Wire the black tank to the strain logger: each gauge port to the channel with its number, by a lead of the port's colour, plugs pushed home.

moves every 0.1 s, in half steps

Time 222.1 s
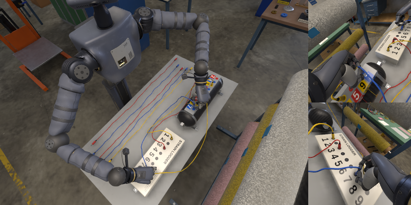C559 R474719280502597526600500491000t517536606i520553608m506543571r490540564l479539557e378661301 L542696359476597490465501594000t518463606i519446608m506457571r490460563l479461557e556635465

R498518504i502484489m500500497r500500497l501500497 L498520501i504517489m500500497r500500497l501500498
R501524502m500500497r500500497 L499526498m500500497l500500498
R503528501m500500497r500500497l500500498 L501530497m500500497r500500497l500500498
R500530500m500500497r500500497l500500498 L500534500
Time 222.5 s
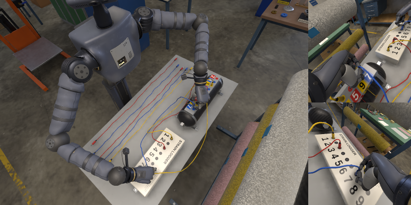C559 R474721280503597525600499490000t517536606i519553607m506544568r491540560l479539554e378662301 L542697359477597489465502594000t518463606i519446608m506456568r490460560l479460554e556636465

R498532504 L497532502m500500497r500499497l500499498
R496530508m500500497r500501498l500501498 L496530505
R496530508 L496528505m500500497r500499498l500499498
L497528502
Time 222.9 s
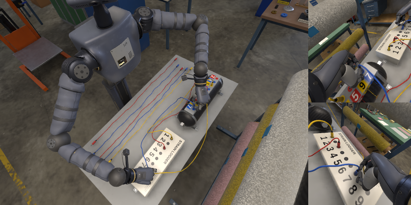C559 R474722279504597525600499490000t516536605i519553607m506544564r491540558l479540552e379662301 L542698359477597489465502594000t518463606i519446608m506456565r490459558l479459552e556637465

R499528506m500501499r499501499l500501499 L499528503
Lm500499499r500499499l500499499
hold
Ri503485491r500502499l500501499
Lm500499500r499499499
R497526507t503513494i502488493r500501500 L498526501i504516489
